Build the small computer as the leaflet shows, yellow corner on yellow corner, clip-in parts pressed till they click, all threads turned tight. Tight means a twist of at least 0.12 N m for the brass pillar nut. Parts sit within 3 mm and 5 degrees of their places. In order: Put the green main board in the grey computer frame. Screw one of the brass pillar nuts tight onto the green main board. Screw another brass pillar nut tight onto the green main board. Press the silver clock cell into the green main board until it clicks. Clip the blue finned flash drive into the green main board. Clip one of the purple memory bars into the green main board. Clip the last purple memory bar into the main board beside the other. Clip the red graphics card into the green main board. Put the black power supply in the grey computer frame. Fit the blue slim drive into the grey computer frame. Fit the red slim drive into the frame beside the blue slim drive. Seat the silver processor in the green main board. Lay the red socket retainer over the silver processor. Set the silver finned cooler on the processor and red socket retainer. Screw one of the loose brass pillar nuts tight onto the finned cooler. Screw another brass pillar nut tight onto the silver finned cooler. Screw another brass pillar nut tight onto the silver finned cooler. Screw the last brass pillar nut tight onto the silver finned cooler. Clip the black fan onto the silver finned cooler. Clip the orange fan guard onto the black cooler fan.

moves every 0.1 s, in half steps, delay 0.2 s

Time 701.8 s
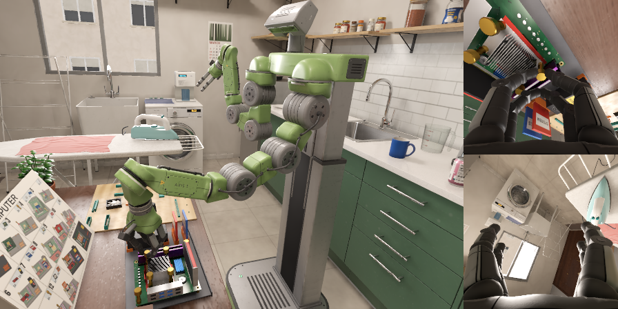C520 R469536661456562565445539426126t518426647i518574647m482574647r482426647e512570599 L443635417504599517408497539009t519513646i518488646m482495643r482505644e507590443

Lt500501499i500499499m500498499r500502499
Lt500501499i500498499m500497499r500503499
Lt499504499i500496499m500493501r500508501
Lt499505500i500495500m500491502r500509502
Lt500503501m500492503r500508503
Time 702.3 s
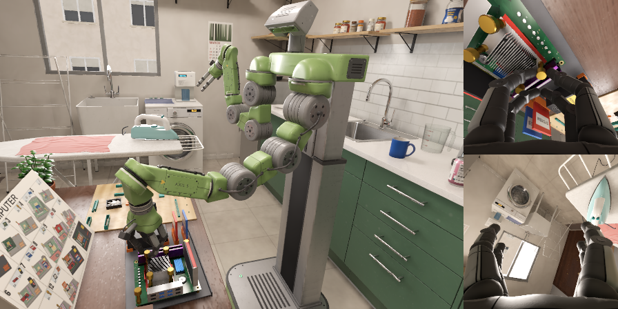C520 R469536661456562565445539426126t518426647i518574647m482574647r482426647e512570599 L443635418504599517408497539016t519516646i518485646m482492643r482508643e507590443

Li500498500r500505502
Lt500499500m500497501r500503501
Li500500501m500498501
hold
Lr500501500
Li500501500
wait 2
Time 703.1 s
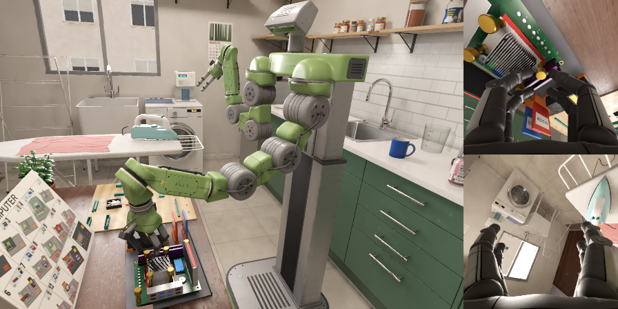C520 R469537661456562565445539426126t518426647i518574647m482574647r482426647e512570599 L443635418504599517408497538023t518519646i518481647m482481647r482519646e507590443

L504492502500498500500
L503486504500490500500
L497488505500452500500
L492496503500410500500
L489498499502386501500
L488500497502390501500
L493506497500430500500
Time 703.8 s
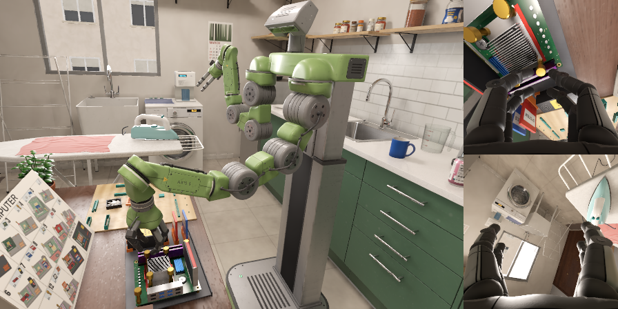C520 R469537661456562565445539426126t518426647i518574647m482574647r482426647e512570599 L442633418497599517400497496023t518519646i518481647m482481647r482519646e510591444

L498510499500472500500
L502508501
hold
hold
hold
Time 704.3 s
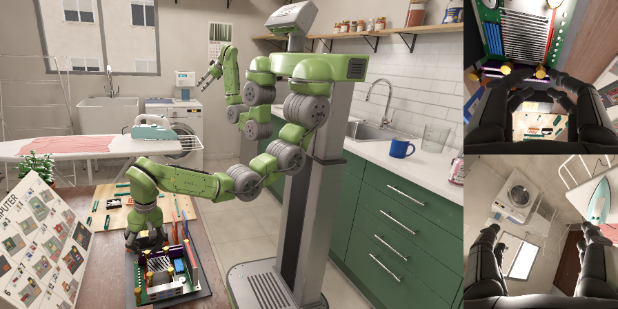C520 R469537661456562565445539426126t518426647i518574647m482574647r482426647e512570599 L440635418490598514411498455023t518519646i518481647m482481647r482519646e512593445

Lt500495500i500506500m500505500r500496500
L502500501
Li500506500m500505500r500496500
Lt500495500i500501499m500505500r500496500
Lt501500500m500505500r500496500
Lt500501500r500496500
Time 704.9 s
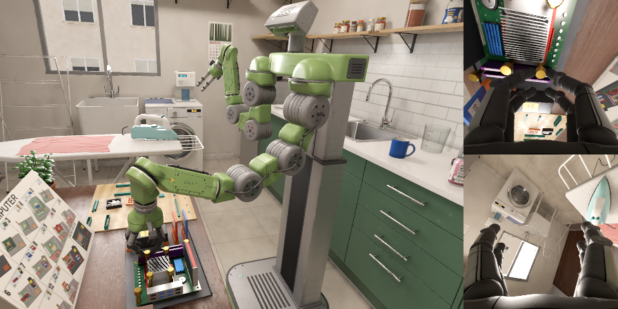C520 R469536661456562565445539426126t518426647i518574647m482574647r482426647e512570599 L440635418490598514411498455015t518515647i518484647m482486647r482515646e512593445

Lt500498499i500503499m500502499r500499500
Lt500488496i500516494m500513494r500488495
Lt500479491i500528487m500525486r500476487
Lt500474487i500536480m500530481r500470481
Lm500526483r500474483
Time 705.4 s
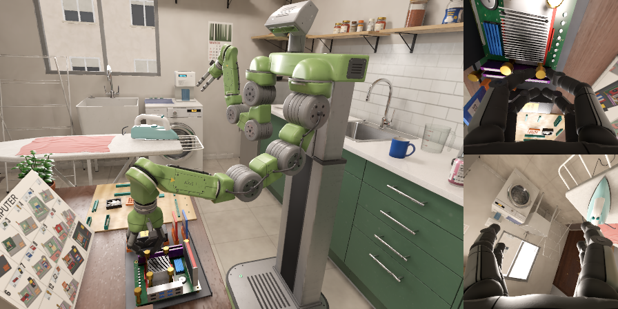C520 R469536661456562565445539426126t518426647i518574647m482574647r482426647e512570599 L440635418490598514411498455012t518513647i518485646m482496644r482507644e512593445

Lr500474484
Lt500475487
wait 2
L502498501500502500500
hold
L502500501500502500500
L502500501500506500500
L504498502500518500500
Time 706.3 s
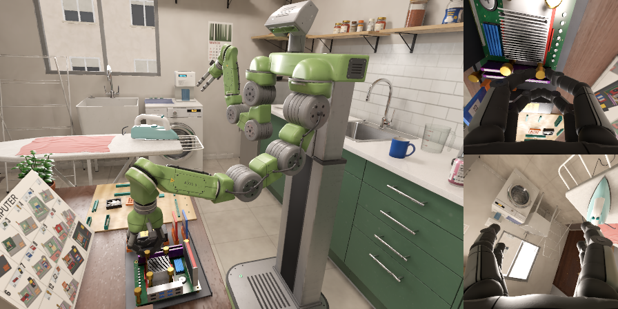C520 R469536661456562565445539426126t518426647i518574647m482574647r482426647e512570599 L440635418490598515410498456011t519512646i518486646m482496643r482506643e512593445

L506500501500530500500
L506500501499536502500
L508498502500538500500
L508500502500540500500
L508500502500540500500
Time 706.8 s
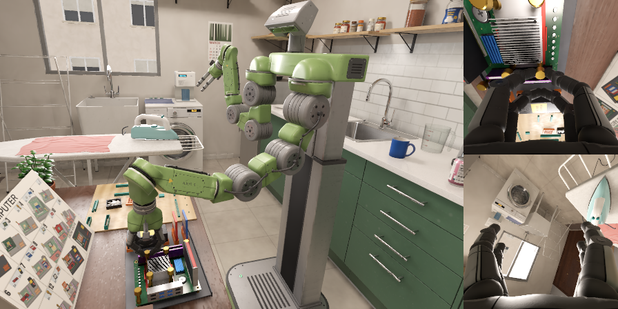C520 R469537661456562565445539426126t518426647i518574647m482574647r482426647e512570599 L441635418494598516402497479011t520512646i518486646m482496643r482506643e510592444

L509500500500540500500
L508500502500540500500
L507500503500540500500
L507500503500538500500
L507500503500538500500
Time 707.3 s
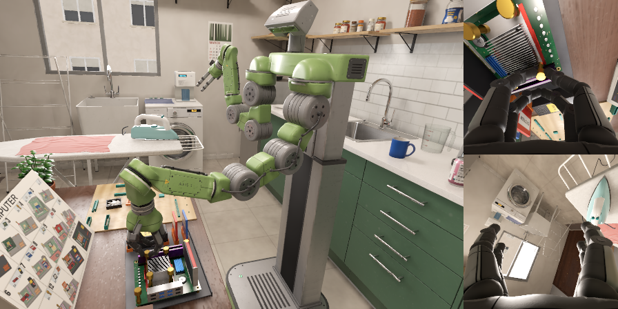C520 R469536661456562565445539426126t518426647i518574647m482574647r482426647e512570599 L442635418500599517401497515009t520512646i518487646m482496643r482506643e509591443

L507500503500536500500
L508498506503524499500t498476487i501531482
Li502531482
L505500507500502500500i502531482
Li502531482
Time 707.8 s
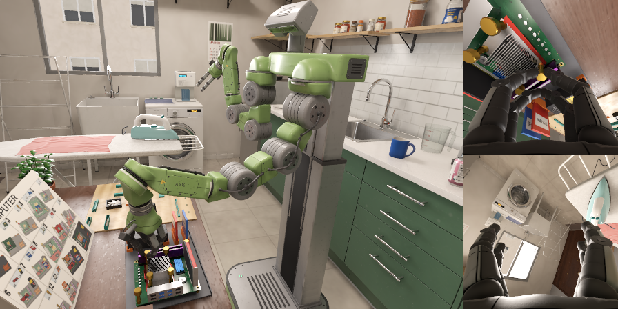C520 R469536661456562565445539426126t518426647i518574647m482574647r482426647e512570599 L443635417504598517407497538006t520511646i518489645m482496643r482506643e507589443

Li502531482
Li502530482
Li502530482
Li502531482
L504496502500500500500i503531482
Li503530482
Li503530482
Li503530482
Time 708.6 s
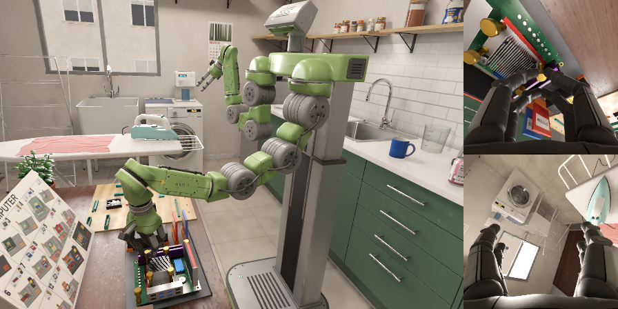C520 R469536661456562565445539426126t518426647i518574647m482574647r482426647e512570599 L443635417504599516408497538006t520511646i518489645m482496643r482506643e507590443

L504498502i503530482
Li503530482
Lm500525484
Lm500524484r500475484
L502498501r500476484
Lm500523484
Lm500522484r500477484
Lr500478484
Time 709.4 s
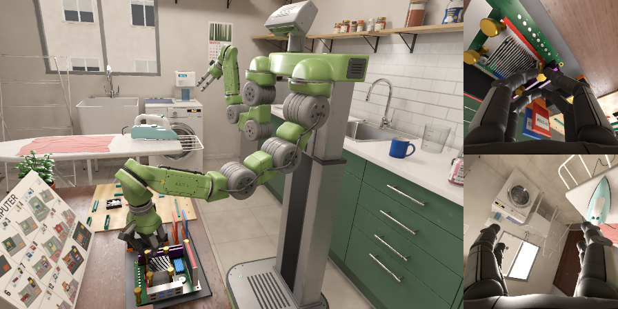C520 R469536661456562565445539426126t518426647i518574647m482574647r482426647e512570599 L443635417504599516407497538006t520511646i518489645m482496643r482506643e507589443

Lm500521485
Lt499486494i500518492m500510493r500490493
Lt500499499i500502499m500496500r500504500
Lt500501500i500499500m500493501r500507501
Lt500502500i500499500m500493502r500507502
Lt500502500i500498500m500495501
Lt500502500i500498500
Lt499505500i500494501m500493502r500504502
